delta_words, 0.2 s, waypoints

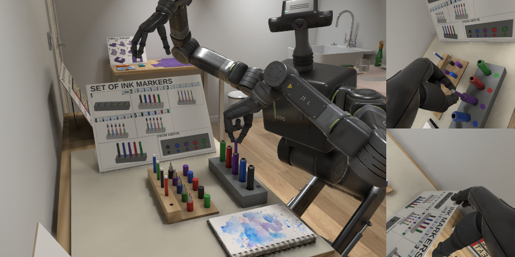R -139 164 1188, 0 100 0, -81 0 -58, 96, tips 15 -12 123, 21 106 124, 4 106 125, -13 107 122, -28 104 102. L 119 373 910, -5 100 2, 95 5 -29, 0, tips 15 -38 124, 16 -56 126, 6 -45 63, -10 -42 56, -22 -41 51. Base. Camera 536, -1 35 94, 100 2 0

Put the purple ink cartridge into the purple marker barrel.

R right 0 tipaway 0 L down 20 away 1 tipaway 0t501488496i502512496m500500500r500500501l500500500 B500500500
